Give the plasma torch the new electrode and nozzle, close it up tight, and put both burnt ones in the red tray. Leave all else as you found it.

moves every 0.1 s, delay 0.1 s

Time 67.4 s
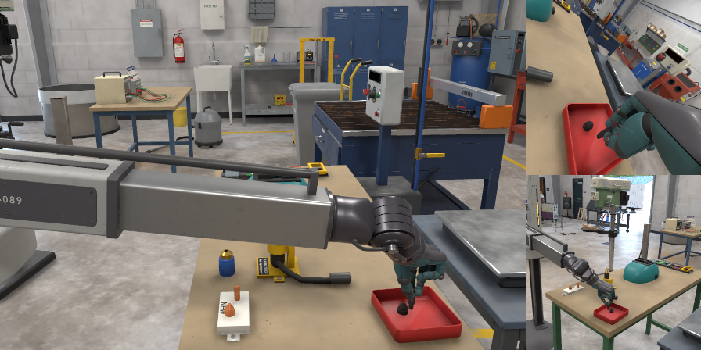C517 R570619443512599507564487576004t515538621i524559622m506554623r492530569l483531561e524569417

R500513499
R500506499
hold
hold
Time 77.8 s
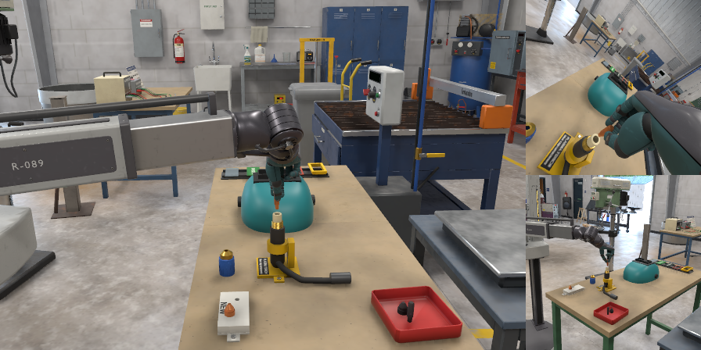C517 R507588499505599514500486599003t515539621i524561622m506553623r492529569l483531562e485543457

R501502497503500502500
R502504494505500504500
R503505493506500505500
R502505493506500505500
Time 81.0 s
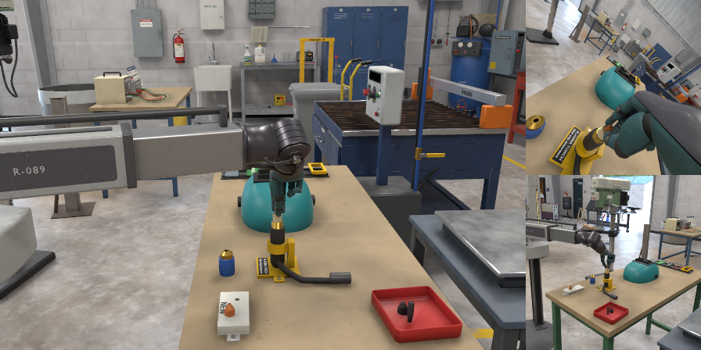C517 R508598499498600509501491600004t516539621i524562622m506553623r491529570l482531562e489549459

R500499499500499500500t500499500i500501500r501500500
R500492499t500497500i500503500m500505500
R500484498t500492500i500507500m500510500r499500502l500500502
R499478496t500489500i500511500m500515500r499501503l500500504
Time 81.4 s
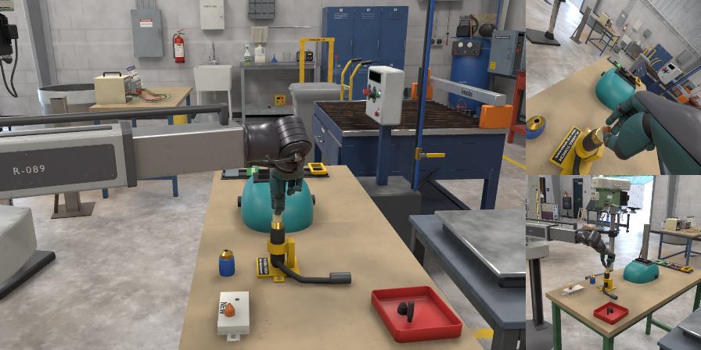C517 R508596499498600508500492600010t516536621i524565622m506556622r492530571l483531562e489549459

R497476491t499490501i500510501m500513501l500501506
R491484480500500499500m500507500r500501503l500501506
R486495468t500497500i500502500r500501503l500501504
R481507458500501499500t500498500i499499500r500500502
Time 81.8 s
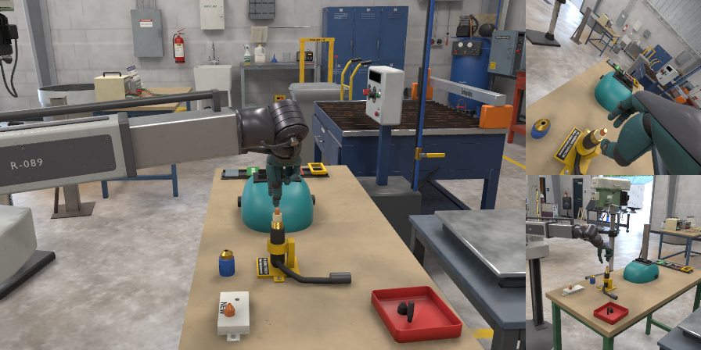C517 R505588493499600508500492600033t515525622i524576623m506571623r491531576l482532568e487541456

R478515452499501499500i499498500r500500501l500501502
R476519450i500497500
R477519449499500499500i500497500
R477520449i500497500
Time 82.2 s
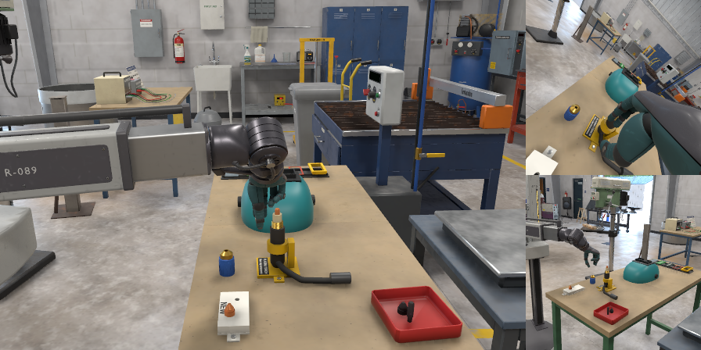C517 R496594474501600508501492600033t515524622i524573623m506571623r491531578l482532570e476546440

R477521450499500499500
R478526454
R481531458499500499500
R486537467
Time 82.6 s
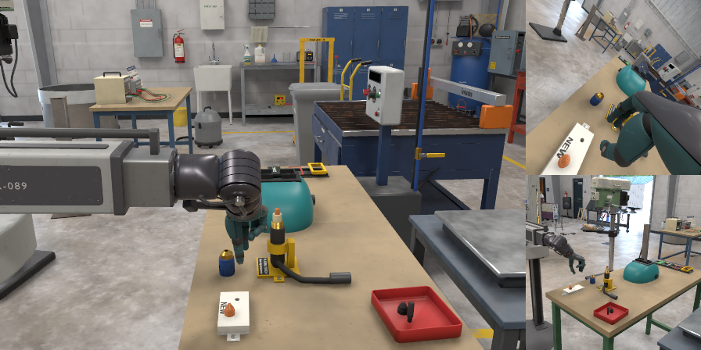C517 R487604454503600508501492600032t515524622i523571623m506571623r491531578l482532570e465553423

R490539476499500499500
R495534487
R498526494
R500515498499500500500
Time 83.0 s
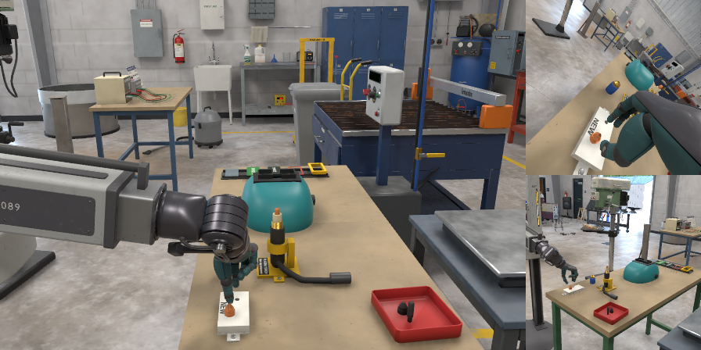C517 R483619446504600507501493600032t515524622i523571623m506571623r491531578l482532570e460565415

R501506499
hold
R500501499
hold
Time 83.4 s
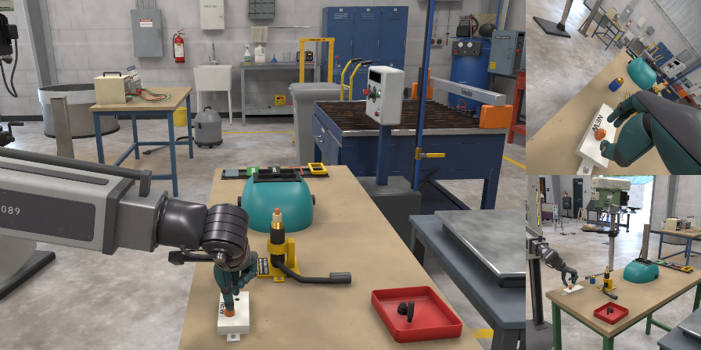C517 R483622446504600506501494600032t515524622i523571623m506571623r491531578l482532570e460568415

hold
hold
R499506499t500504500i500497500m500497500
R498511499t500504499m500499500
R499514499t501507498i500496499m500497499r500499496l501499497
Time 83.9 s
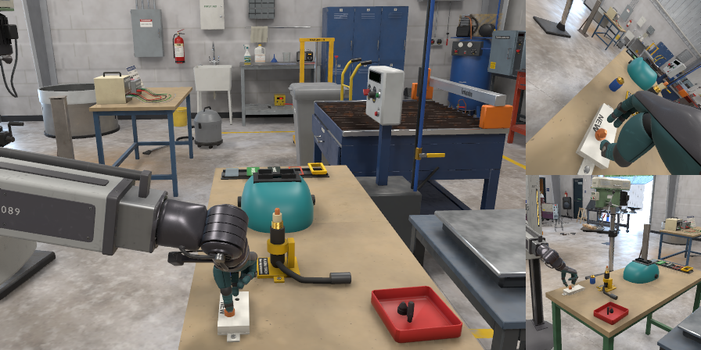C517 R483623446504600506501494600031t515525622i523570623m506570623r491531578l482532570e460569415

R500512499t500501500i500499500m500499500r499500500l500500501
R500508499t500502500i500498500m500499500r500500499l500500501
Rt500504499i500497500m500498500r500499496l501500498
Rt500499500i500501500m500501500r500500501l501501501
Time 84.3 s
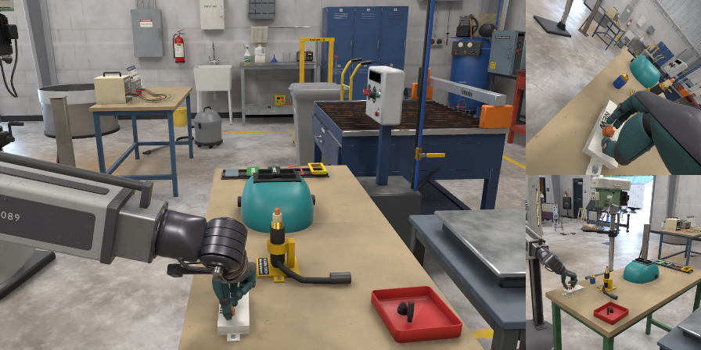C517 R482628446504600506501494600024t515529621i523567623m506568622r491531577l481532570e459573415

Rm500500501
Rt499498501i500499500r500501502
Rt500503501i500496500m500496500
Ri500496500m500494500l500500501
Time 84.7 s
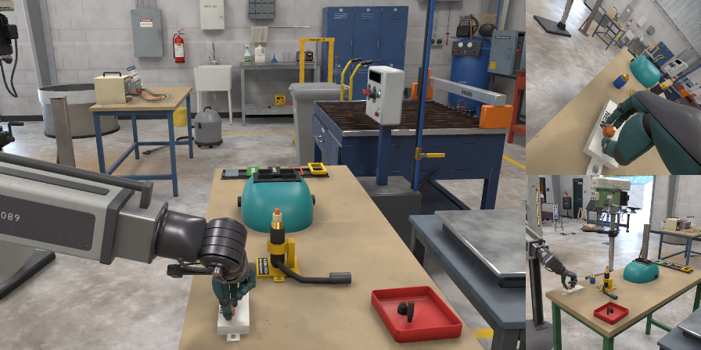C517 R482628446504600506501494600023t515529622i523566623m506567623r491531578l482533570e459573415

Rt500504500i500495500
Rt500505500i500495499m500495500
Rt499500500m500499500
Rt500504498i500499500m500498499l501500500
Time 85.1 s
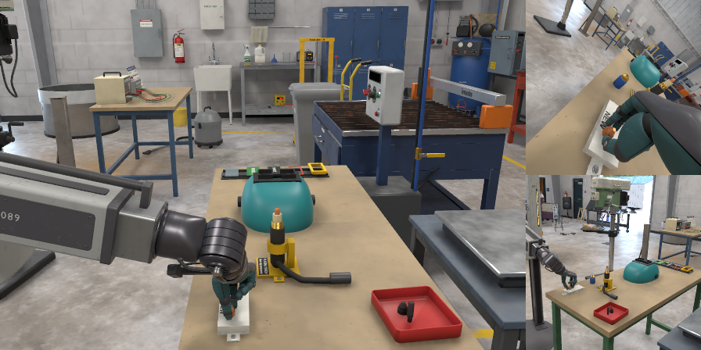C517 R482628446504600506501494600015t515532622i524562623m507562623r491532578l482532570e459573415

Rt501509497i499498500m500496498r500499496l501499497
Rt502512496i499497500m499494498l502499496
R501500499i499496499r500499496
Ri499495499m500494498r500499496l502500496
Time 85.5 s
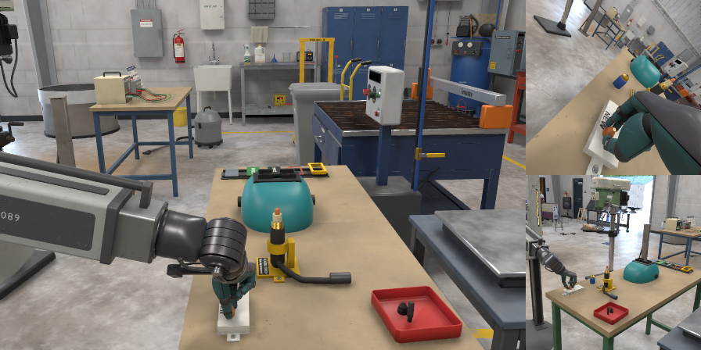C517 R482627446504600506501494600014t515533622i523561623m506562623r491531576l482531568e459573415

R501500499r500499496l501499496
R501499499r500499496l501499496
R501498499t500507498i500497499m500496498r500499496l501500496
R500496499r500499496l500500498
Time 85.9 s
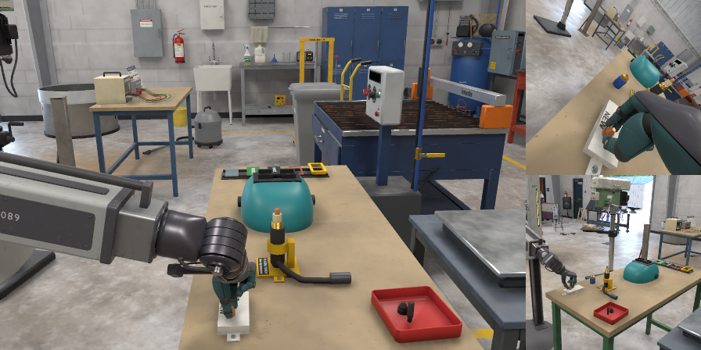C517 R482627446504600506501494600012t516534621i523560622m507561623r492530572l483530563e460573415

R500488499
R500477499t500508497i499497499m499495498r500500497
R501465499t501509497i499496499r500500497l501501499
R501457500
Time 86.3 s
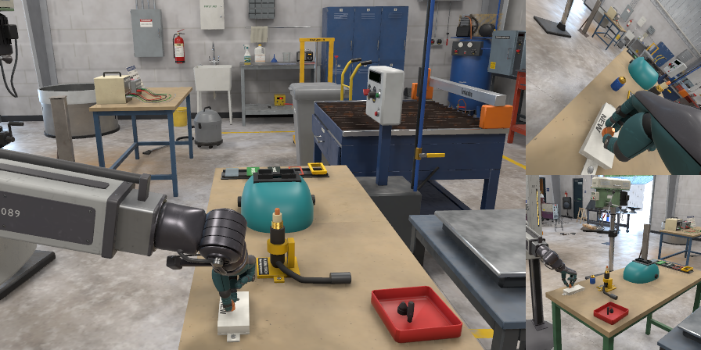C517 R482620445504600506501494600010t515535621i523560622m506560622r492529568l483530560e459565415

R502453503r500500496l501500498
R504454507
R509458516
R514464526
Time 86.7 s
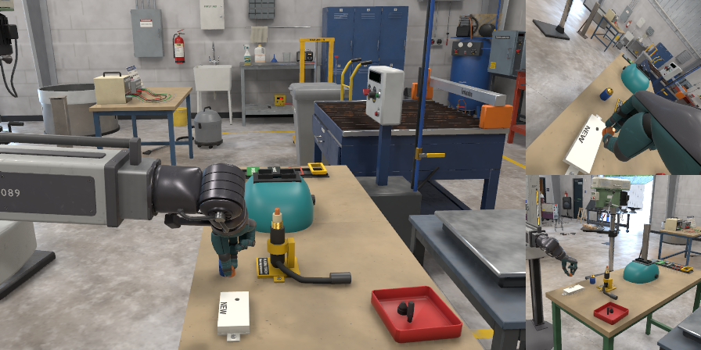C517 R483601448505600506501494600010t516535621i523560622m506560622r492529566l483531557e460550418

R520473538t500508497r500500497
R523482546
R525489550
R526492551
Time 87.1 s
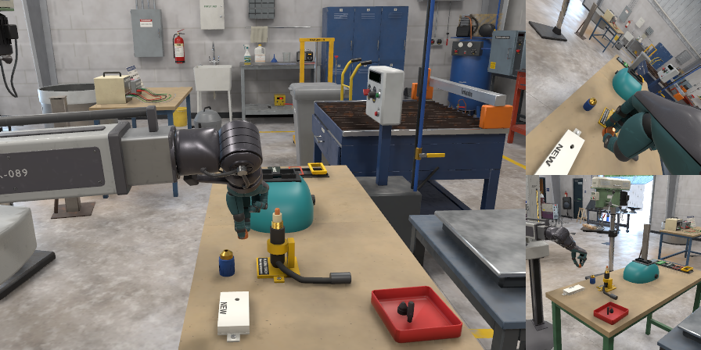C517 R490592462504600506501494600010t516536621i523560622m506560622r492529565l483531557e467544429

R526493551
R526493551
R525495549
R523498545
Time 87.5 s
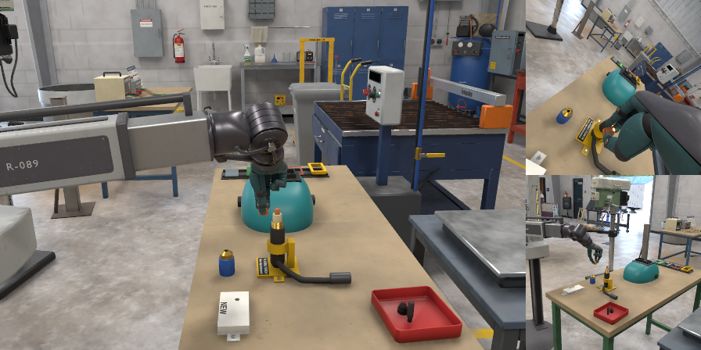C517 R500588484504600506501494600010t516536621i523560622m506560622r492529564l483531557e478541447

R517504534t499507498m500494498
R511508520
R505507508
R502504502
